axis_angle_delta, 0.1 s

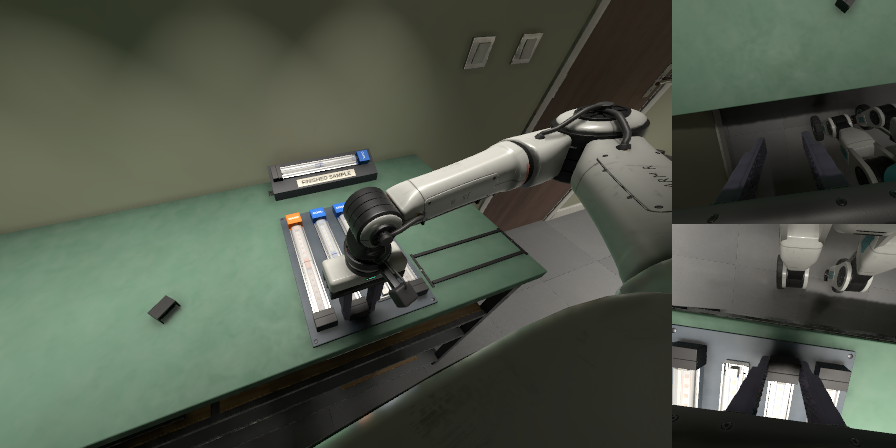R 320 -163 30, 0 0 -100, 9 100 0, 43. L 263 401 153, 0 0 -100, -9 -100 0, 53. Base. Head -24 46. Camera 140 -33 500, 64 -29 -72, -41 -91 0

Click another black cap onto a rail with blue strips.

right position: 0.2 -0.1 -0.1; rotation: -0.42 -0.91 -0.01 0.8; gripper: 3.3
left position: 0.2 0.0 -0.1; rotation: 0.19 0.98 -0.01 0.2
base: 0.0 0.0 0.0
head: 0.1 0.0
